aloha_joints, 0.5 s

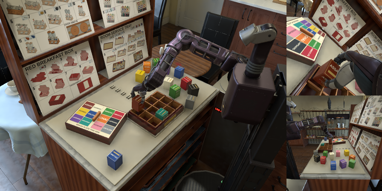R joints 107 14 -123 97 67 -72 116, 550 -28 147, 0 0 -100, 90 -43 0, 47, tips 12 9 104, 20 68 105, 5 68 105, -9 34 48, -18 34 43. Torso joints 738. Base. Camera 277 918 994, 19 -74 -64, -96 -28 3
[1.874, 0.243, -2.141, 1.696, 1.162, -1.264, 2.021, 0.58, 0.012, 0.009, 0.104, 0.020, 0.068, 0.105, 0.005, 0.068, 0.105, -0.009, 0.034, 0.048, -0.018, 0.034, 0.043, 0.738, 0.000, 0.000, 0.000]

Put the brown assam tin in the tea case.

[1.839, 0.199, -2.128, 1.561, 1.286, -1.276, 1.849, 0.40, 0.013, 0.031, 0.101, 0.019, 0.058, 0.103, 0.005, 0.056, 0.102, -0.008, 0.034, 0.048, -0.018, 0.034, 0.043, 0.738, 0.000, 0.000, 0.000]
